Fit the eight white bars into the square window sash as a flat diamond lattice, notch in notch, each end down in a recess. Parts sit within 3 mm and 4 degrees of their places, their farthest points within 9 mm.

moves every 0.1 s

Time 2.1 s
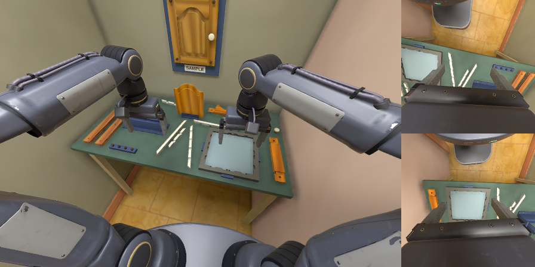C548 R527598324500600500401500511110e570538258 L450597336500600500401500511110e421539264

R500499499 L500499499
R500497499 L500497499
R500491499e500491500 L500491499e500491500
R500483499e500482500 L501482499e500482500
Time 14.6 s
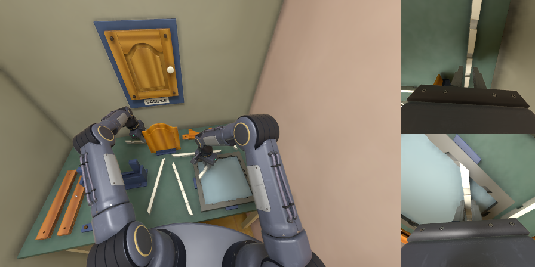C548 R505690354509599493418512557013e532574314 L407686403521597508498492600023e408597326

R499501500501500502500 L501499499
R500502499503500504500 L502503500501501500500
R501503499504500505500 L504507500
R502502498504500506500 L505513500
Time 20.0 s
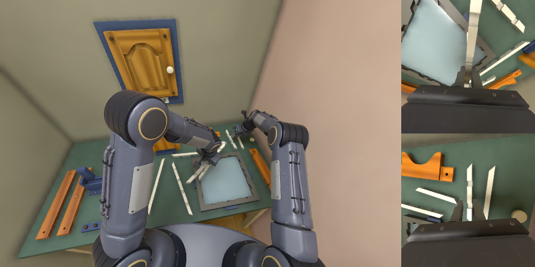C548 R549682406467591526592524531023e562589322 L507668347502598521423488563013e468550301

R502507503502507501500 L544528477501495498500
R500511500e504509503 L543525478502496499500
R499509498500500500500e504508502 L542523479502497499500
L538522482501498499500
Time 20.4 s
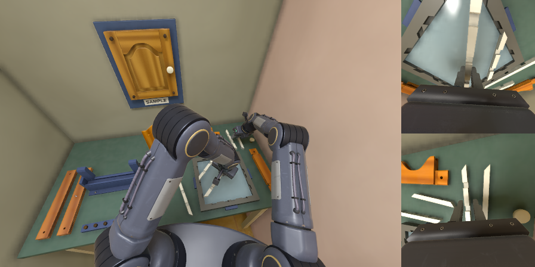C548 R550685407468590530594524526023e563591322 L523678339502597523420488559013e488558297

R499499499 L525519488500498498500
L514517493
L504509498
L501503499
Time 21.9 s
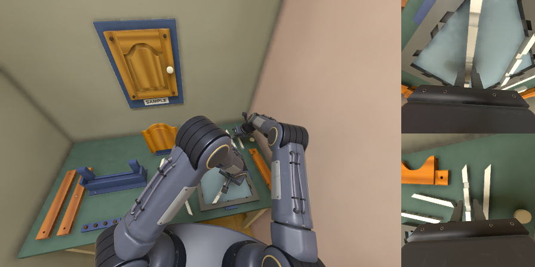C548 R549686407468590530594524526023e562591322 L532686335503597524418489557013e496563296

L496500500
L496503500
L499505499
L500506499
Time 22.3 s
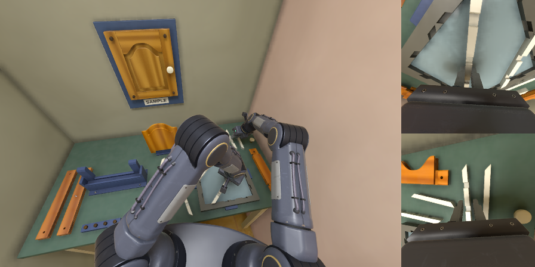C548 R549686407468590530594524526023e563591322 L531688336503597523418490557013e496564297

L500505499
L500504499
L501501498
L502501497
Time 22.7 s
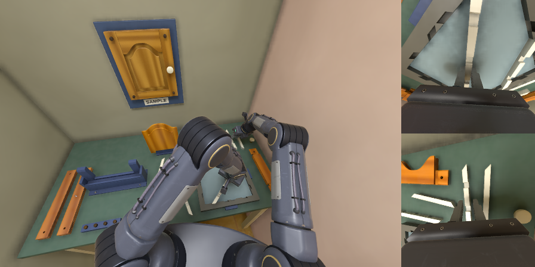C548 R549686407468590530594524526023e563591323 L532689335503597523418490557013e497565297

L502501497500500499500
R497500500 L501501497
R494501501 L500502498499500498500
R493504502 L499503499498500497500
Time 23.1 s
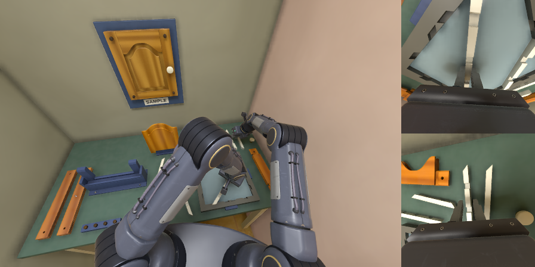C548 R548686407468590530594524526023e562591323 L532690335505597522418491557013e498565297

R495507502 L498503499496500495500
R495511503 L497502500496500494500
R495513504 L497502500496499494500
R495512503 L498502500
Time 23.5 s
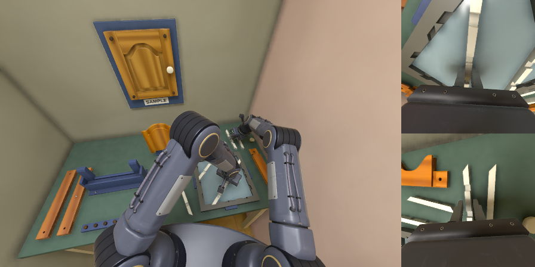C548 R546691409468590530594524526023e561596324 L532692335513598517418501557013e492566304

R496508502 L498502500
hold
R499501500
R499499500
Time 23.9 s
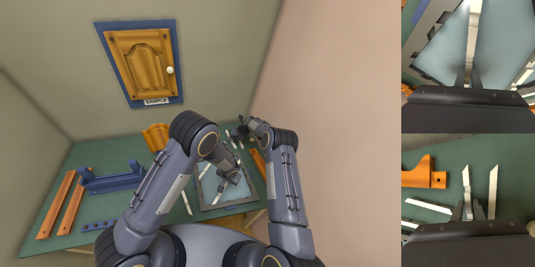C548 R546693410468590530594524526023e560598325 L532692335513598516418501557013e491566305

hold
R499499499501500500477 L498501500500500500510
hold
hold
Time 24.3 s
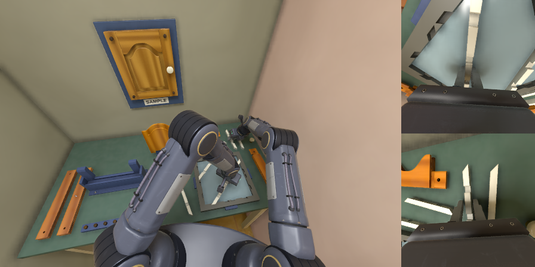C548 R546693410468590530594524526016e560598325 L532692335513598516418501557013e491566305

hold
hold
hold
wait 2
R499491499 L500491499
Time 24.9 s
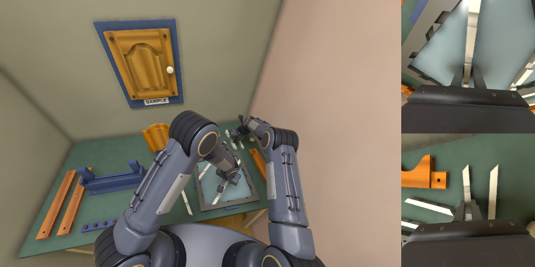C548 R546693409468590530594524526013e560598325 L531692335513598516418501557023e491566305

R499482499 L499482499500499500500
R499471498500498499500 L494474498500495500500
R499470495500495499500 L487475497499491501500
R499476491500490498500 L478483497497486501500
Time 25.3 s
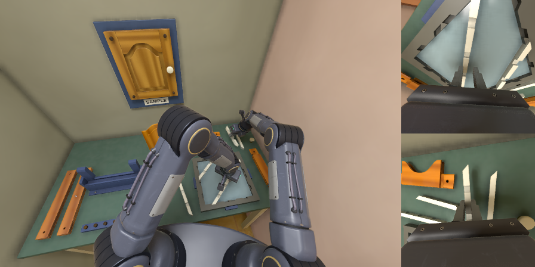C548 R545684409468590530593523529013e560592323 L529684335511598517414501552023e487560302

R499488487500485498500 L468493496496482502500
R499496482501481498500 L457499495496480502500
R499499477502480498500 L451499494497480502500
R499499473502480497500 L447499493496480502500
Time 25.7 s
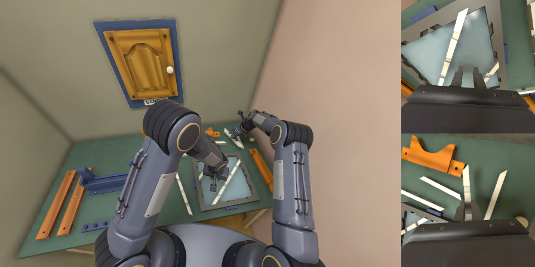C548 R545681401464591522582520554013e563588321 L511682333504599513403501523023e481555300

R498499471502481497500 L446500493496480501500
R499499472501481498500 L447500493496481501500
R499499471502480498500 L445500493496480501500
R499499471502480498500 L447500493496480500500
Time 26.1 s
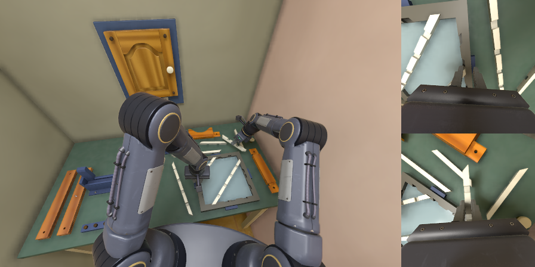C548 R545681390462592514565515575013e567582318 L489682330500600508400501496023e472552301

R499499472502481498500 L450500493496481500500
R500500472502481498500 L455499494496480500500
R500499472503481499500 L463499495496480500500
R499499471503480499500 L474501495496483500500
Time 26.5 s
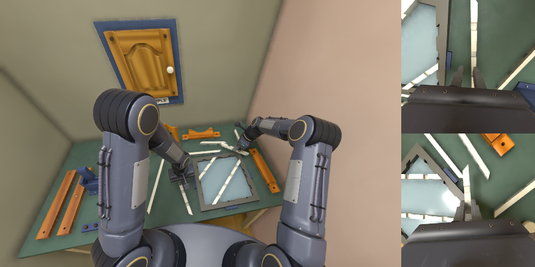C548 R545681379462592508543510590013e571577314 L473682328499600502405500468023e461550303

R500499471503480499500 L483503497497487500500
R500500471502480499500 L492508498
R500499471502481499500 L498511499500498500500
R500499472503481499500 L500508499
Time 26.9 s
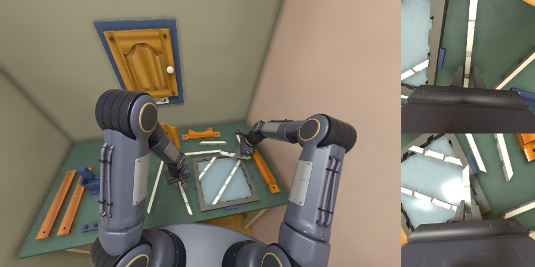C548 R545681367462592500517506598013e574573310 L469685328499600500408499460023e459552306

R499499472503481500500 L500503499
R500499472503480500500e511495491
R500499472503481500500e511496492
R500499471503480500500
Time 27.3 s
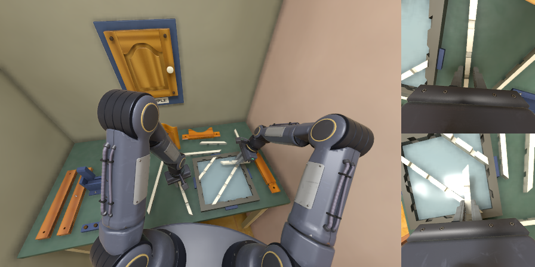C548 R545681356463593494489502599013e578570306 L469686328499600500408499460023e460552306

R500499471503481500500
R500499472502481501500
R499499472502481501500
R500500472503480501500
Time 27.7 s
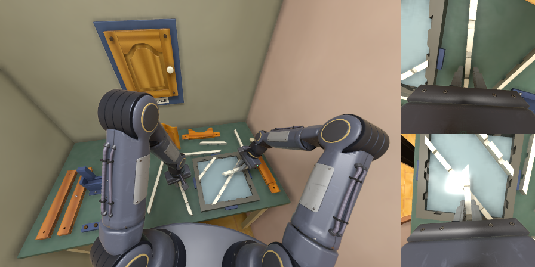C548 R545681345464593488462498592013e581568303 L470686328499600500408499460023e460552307

R500500472503481501500
R500499472502481502500
R500499473502481502500
R500499474502481502500
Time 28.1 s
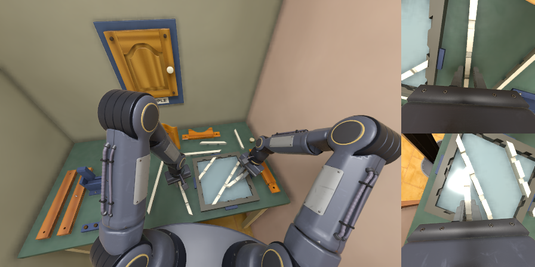C548 R545681335466592482441494580013e584566299 L470686328499600500408499460023e460552307

R500500476502481502500
R501502480502481502500
R500505485502482502500
R499510491501488501500
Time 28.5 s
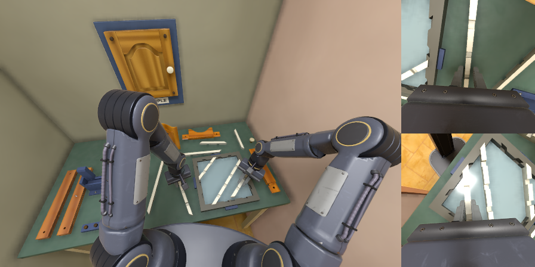C548 R546682327469592476420489559013e586566298 L470686328499600500408499460023e460552307

R500513495500494500500
R500509497500497500500
R500503499
hold
hold
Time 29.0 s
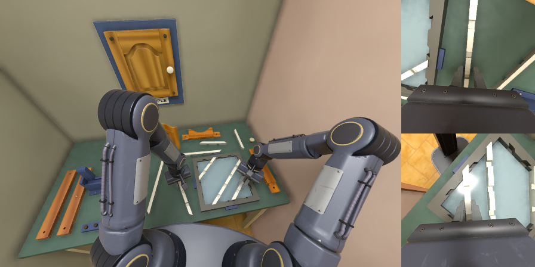C548 R546686326470592475418489556013e586568300 L470686328499600500408499460023e460552307

hold
R499499500502500501500
R499499500503500503500
R500502500
R500506499
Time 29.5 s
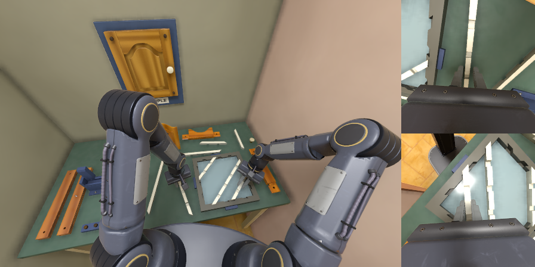C548 R546686326468592477418485556013e587568300 L470686328499600500408499460023e460552307

R499507499
R500506499
R501503499
R502501498
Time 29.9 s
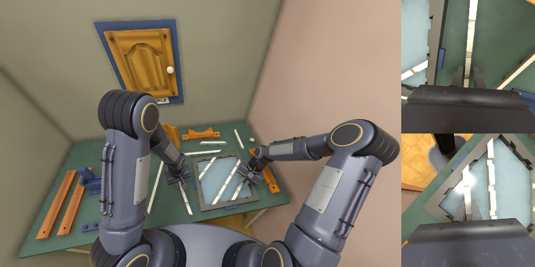C548 R546688326467592477418485556013e588570301 L470686328499600500408500460023e460552307

R503501497
R503501497
R502502497
R501502498499500498500
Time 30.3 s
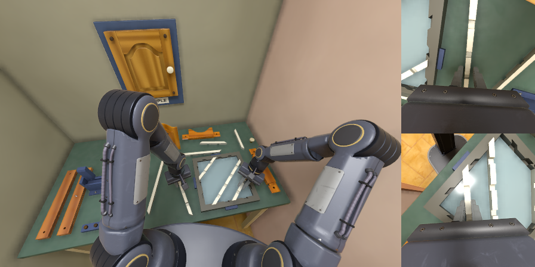C548 R547689326467592477419485556013e588570301 L470686328499600500408499460023e460552307

R500503498498500496500 L500503499
R499503499496500494500 L500508499500499499500
R498503499496499494500 L499515500
R498503500496499494500 L499518499
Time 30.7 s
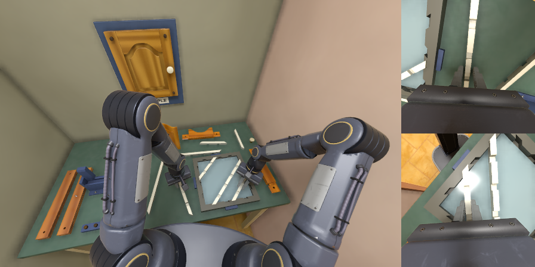C548 R546690326472592474418492557013e584570304 L470688328500600500408500460023e460555309

R498503500 L499516499
R499502500499500499500 L500510499
L500505499
hold
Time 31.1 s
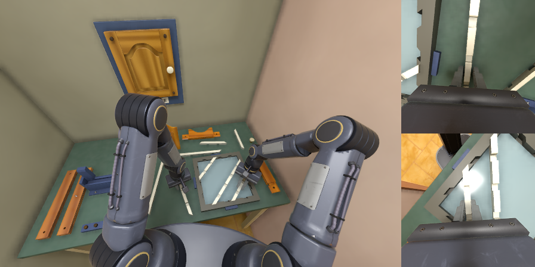C548 R546691326477593471418497557013e581571306 L470694328500600500409500460023e462559314

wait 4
L500500500
hold
hold
hold
R499501500501500501510 L500499499500500500477
